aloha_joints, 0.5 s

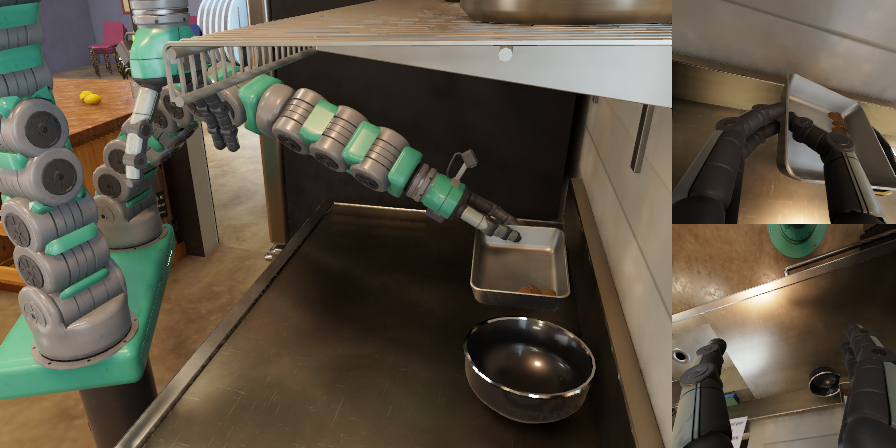R joints 38 -1 2 17 -4 38 -89, 314 -450 1262, 0 -1 -100, 65 76 0, 126, tips 0 -75 146, 12 74 147, -12 74 147. L joints -24 17 -14 12 -24 6 147, 784 -389 1074, 78 -45 -44, -42 -89 18, 0, tips 0 7 145, 12 -5 146, -12 -10 146. Camera 405 -1083 1448, 13 90 -42, 99 -16 -4
[-0.424, 0.302, -0.247, 0.211, -0.423, 0.104, 2.573, 0.00, 0.000, 0.007, 0.145, 0.012, -0.005, 0.146, -0.012, -0.010, 0.146, 0.666, -0.013, 0.027, 0.295, -0.062, 0.665, -1.559, 1.00, 0.000, -0.075, 0.146, 0.012, 0.074, 0.147, -0.012, 0.074, 0.147]

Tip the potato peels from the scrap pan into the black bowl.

[-0.412, 0.324, -0.282, 0.160, -0.518, 0.176, 2.524, 0.00, 0.000, -0.015, 0.132, 0.012, 0.010, 0.138, -0.012, 0.009, 0.137, 0.665, -0.013, 0.027, 0.295, -0.062, 0.665, -1.558, 1.00, 0.000, -0.075, 0.146, 0.012, 0.074, 0.147, -0.012, 0.074, 0.147]
